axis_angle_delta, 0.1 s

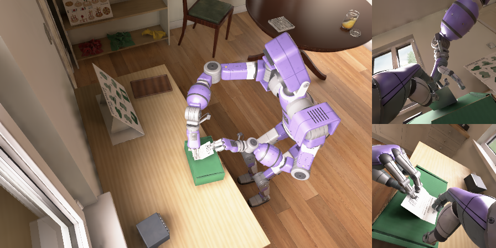R 550 -23 104, -5 -22 -97, 23 94 -23, 64, tips 15 7 125, 23 86 125, 7 85 125, -10 40 66. L 475 17 118, 89 -16 -43, -44 -5 -90, 0, tips 15 -42 123, 25 -52 126, 6 -53 125, -10 -43 56. Base. Camera 876 712 1377, -21 -56 -80, -95 31 3

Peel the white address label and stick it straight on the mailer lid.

right position: 0.0 -0.2 -0.5; rotation: -0.89 0.46 -0.07 0.7; gripper: 6.4; thumb: 0.0 0.0 0.0; index: 0.1 0.0 0.0; middle: -0.1 0.2 0.0; ring: 0.0 0.0 0.0
left position: 0.0 0.0 0.0; thumb: 0.0 0.1 0.0; index: 0.0 -0.2 0.0; middle: 0.0 -0.2 0.0; ring: 0.0 0.0 0.0
base: 0.0 0.0 0.0
